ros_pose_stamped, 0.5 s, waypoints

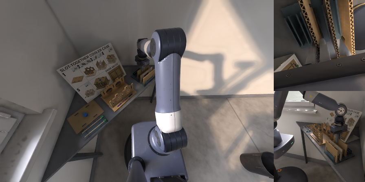R 587 79 913, -1 0 -100, -73 -68 1, 5. Base. Camera 11 150 1486, 54 -3 -84, -5 -100 0
pose: {position: {x: 0.5874, y: 0.0794, z: 0.9128}, orientation: {x: 0.917, y: -0.399, z: -0.002, w: 0.003}}
gripper: {position: 0.0054}
base: {forward: 0.0000, left: 0.0000, turn_left: 0.000}

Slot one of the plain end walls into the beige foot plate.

pose: {position: {x: 0.5741, y: 0.0920, z: 0.9854}, orientation: {x: 0.941, y: -0.338, z: -0.002, w: 0.003}}
gripper: {position: 0.0000}
base: {forward: -0.0002, left: 0.0004, turn_left: -0.001}
